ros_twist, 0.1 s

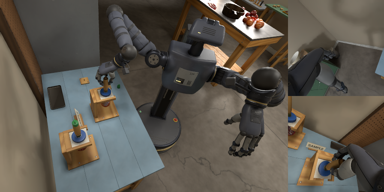R 323 -449 266, 0 0 -100, 28 -96 0, 20, tips 15 29 124, 24 63 125, 6 65 125, -10 40 65, -21 40 58. L 594 85 450, 0 0 -100, -100 0 0, 96, tips 15 12 123, 21 -106 124, 4 -106 125, -13 -107 122, -28 -104 102. Base. Camera 904 -267 915, -65 4 -76, -16 97 19

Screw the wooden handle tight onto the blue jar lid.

right_twist: {linear: {x: -0.008, y: -0.003, z: 0.000}, angular: {x: 0.00, y: 0.00, z: -0.43}}
right_gripper: {position: 0.005}
right_thumb: {thumb_x: 0.001, thumb_y: 0.013, thumb_z: -0.010}
right_index: {index_x: 0.000, index_y: 0.000, index_z: 0.000}
right_middle: {middle_x: -0.009, middle_y: -0.012, middle_z: -0.007}
right_ring: {ring_x: 0.000, ring_y: 0.000, ring_z: -0.011}
right_little: {little_x: 0.000, little_y: 0.000, little_z: 0.000}
left_twist: {linear: {x: 0.000, y: 0.000, z: 0.000}, angular: {x: 0.00, y: 0.00, z: 0.00}}
left_gripper: {position: 0.096}
left_thumb: {thumb_x: 0.000, thumb_y: 0.000, thumb_z: 0.000}
left_index: {index_x: 0.000, index_y: 0.000, index_z: 0.000}
left_middle: {middle_x: 0.000, middle_y: 0.000, middle_z: 0.000}
left_ring: {ring_x: 0.000, ring_y: 0.000, ring_z: 0.000}
left_little: {little_x: 0.000, little_y: 0.000, little_z: 0.000}
cmd_vel: {linear: {x: 0.000, y: 0.000}, angular: {z: 0.00}}
